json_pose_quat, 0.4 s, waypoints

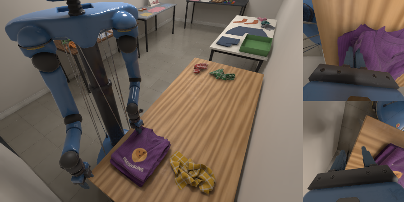R 514 -224 925, 9 5 -99, -88 48 -5, 49. L 283 152 857, 12 7 -99, 88 46 14, 9. Base. Camera 952 -16 1798, -67 28 -68, 42 91 -4
{"right": {"position": [0.514, -0.224, 0.925], "rotation": [0.051, -0.511, 0.858, 0.001], "gripper": 0.049}, "left": {"position": [0.283, 0.152, 0.857], "rotation": [0.034, 0.516, 0.853, 0.062], "gripper": 0.009}, "base": [0.000, 0.000, 0.000]}

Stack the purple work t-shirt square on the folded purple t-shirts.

{"left": {"position": [0.281, 0.152, 0.853], "rotation": [0.026, 0.517, 0.854, 0.057], "gripper": 0.004}}
